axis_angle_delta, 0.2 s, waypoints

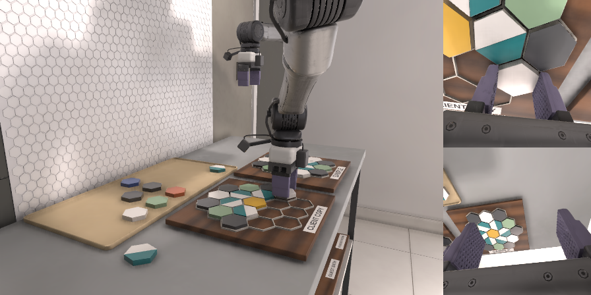R 230 -231 266, 0 0 -100, 0 -100 0, 94. L -38 174 41, 0 0 -100, 1 -100 0, 47. Base. Camera -243 872 309, 46 -86 -23, -88 -47 0

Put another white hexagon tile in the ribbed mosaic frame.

right position: 0.0 0.0 0.0
left position: 0.0 0.0 -0.2; gripper: 3.7
base: 0.0 0.0 0.0
